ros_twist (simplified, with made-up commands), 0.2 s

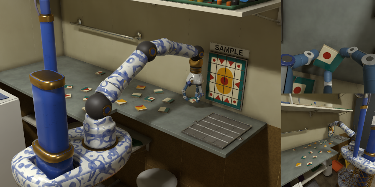R 665 -21 54, 0 -1 -100, 17 99 -1, 50, tips 0 -29 146, 30 17 146, -31 17 146. Base. Camera -752 -1133 838, 63 67 -39, 73 -68 1

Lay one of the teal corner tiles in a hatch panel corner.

twist: {linear: {x: -0.060, y: -0.106, z: 0.002}, angular: {x: -0.03, y: 0.02, z: -1.07}}
gripper: {position: 0.036}
thumb: {thumb_x: 0.000, thumb_y: 0.000, thumb_z: 0.000}
index: {index_x: -0.005, index_y: 0.006, index_z: -0.003}
middle: {middle_x: 0.003, middle_y: 0.008, middle_z: 0.000}
cmd_vel: {linear: {x: 0.000, y: 0.000}, angular: {z: 0.00}}
